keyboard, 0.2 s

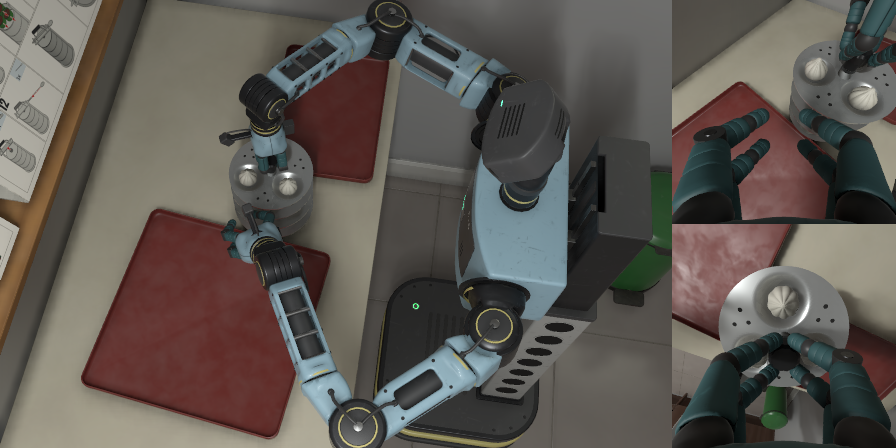R -97 1429 838, 0 100 0, -27 0 96, 4, tips 19 -9 130, 19 11 130, -19 14 131, -19 -13 130. L -138 1439 690, -33 67 67, 89 0 45, 28, tips 19 22 131, 19 -22 131, -19 -23 131, -19 23 131. Base. Camera 2390, 2 90 44, 100 -3 0

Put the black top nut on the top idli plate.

R> e25 x4 L> x1
